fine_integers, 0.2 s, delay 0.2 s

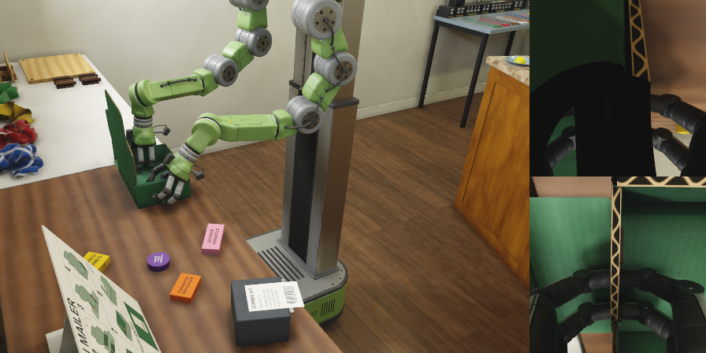R 532 -100 4, 12 0 -99, 2 100 0, 0, tips 19 -8 130, 18 5 130, -18 5 129, -18 -10 129. L 567 140 28, 67 -3 -74, 5 100 0, 32, tips 18 24 131, 18 -24 131, -18 -24 130, -18 24 130. Base. Camera 912 1332 800, -45 -74 -50, -87 50 3
53172,-9994,394,340,30238,-15,0,1882,-798,12956,1842,452,12967,-1842,523,12855,-1842,-958,12920,56658,13976,2780,534,24008,-229,3233,1827,2392,13064,1842,-2441,13061,-1842,-2374,13033,-1842,2362,13050,0,0,0

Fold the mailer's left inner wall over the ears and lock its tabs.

53108,-9993,69,336,30211,-22,0,1868,400,12162,1742,-1446,11585,-1842,-1588,11067,-1942,1346,11142,56665,14007,2573,534,23972,-227,2717,1827,1892,13064,1842,-2372,13044,-1842,-1690,13032,-1842,1631,13049,16,-7,-1
